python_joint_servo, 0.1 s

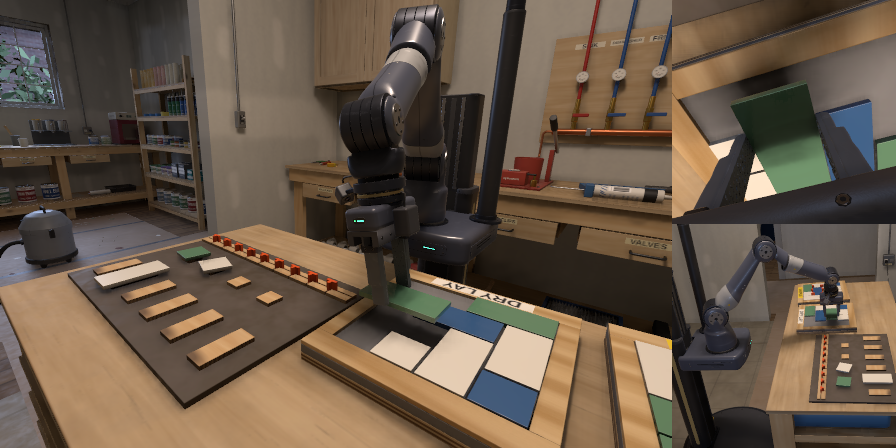R joints -17 49 66 13 62 -80, 583 210 78, -1 21 -98, -100 -2 0, 54. Torso joints 514. Base. Camera 968 419 290, -75 -61 -27, -63 77 2
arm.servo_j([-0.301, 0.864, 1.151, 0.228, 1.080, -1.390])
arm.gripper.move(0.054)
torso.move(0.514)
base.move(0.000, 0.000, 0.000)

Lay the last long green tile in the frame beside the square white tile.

arm.servo_j([-0.302, 0.885, 1.158, 0.232, 1.054, -1.397])
arm.gripper.move(0.044)
